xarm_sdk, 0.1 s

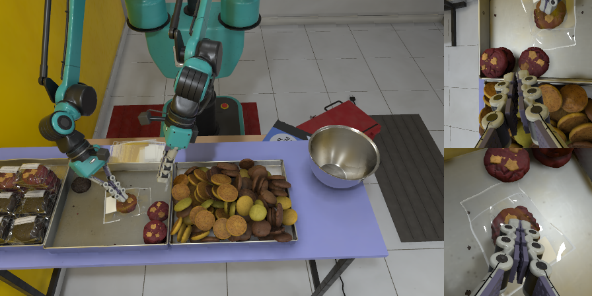R 749 -206 41, 33 49 -81, 82 -57 0, 0. L 764 -68 162, 33 -34 -88, -94 -21 -27, 2. Camera 1241 66 863, -62 2 -78, 3 100 0
right.set_servo_cartesian([749.0, -206.4, 41.0, -179.7, -36.2, 55.0])
right.set_gripper_position(0)
left.set_servo_cartesian([763.6, -67.9, 162.0, -163.0, -23.0, -84.5])
left.set_gripper_position(12)

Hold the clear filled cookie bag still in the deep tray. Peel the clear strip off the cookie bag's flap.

right.set_servo_cartesian([749.8, -207.0, 37.1, -179.8, -35.8, 55.1])
left.set_servo_cartesian([751.6, -29.6, 179.3, -164.3, -19.8, -83.5])
left.set_gripper_position(39)
